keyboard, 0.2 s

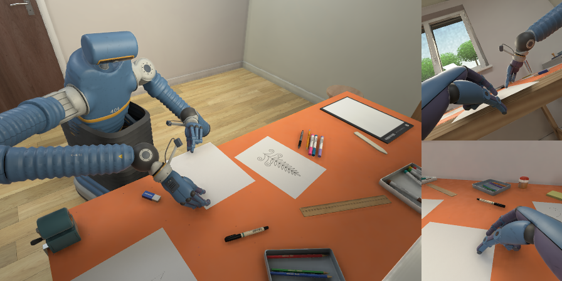R -8 648 535, 60 74 29, 44 0 -90, 14, tips 16 20 144, 15 63 142, 6 34 80, -9 31 70. L -69 661 777, 1 50 -86, -34 82 47, 15, tips 16 -19 145, 15 -62 142, 6 -36 80, -9 -32 71. Camera 662, 1 61 79, 100 -2 0

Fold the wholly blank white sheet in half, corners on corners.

R> f3 x1 L> s1 x6 index 0 3 0
